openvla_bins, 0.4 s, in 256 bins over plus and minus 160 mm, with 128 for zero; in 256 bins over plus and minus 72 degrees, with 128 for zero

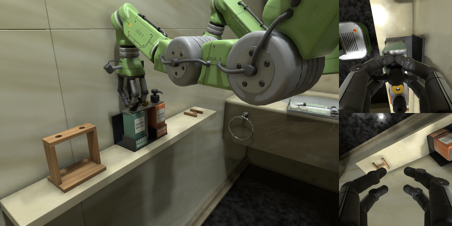R 128 -167 886, -22 81 54, -88 8 -48, 29, tips 18 -23 147, 18 23 147, -18 22 147, -18 -22 146. L -122 -34 744, 0 94 35, -71 -24 66, 0, tips 20 6 144, 18 -9 145, -18 -12 145, -18 13 146. Base. Camera 386, -1 -94 -35

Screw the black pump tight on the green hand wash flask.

128 128 128 128 128 128 59 128 128 128 128 128 128 128 128 128 128 128 128 128 126 128 128 126 127 28 128 145 134 128 107 137 128 108 137 128 150 137 128 128 128
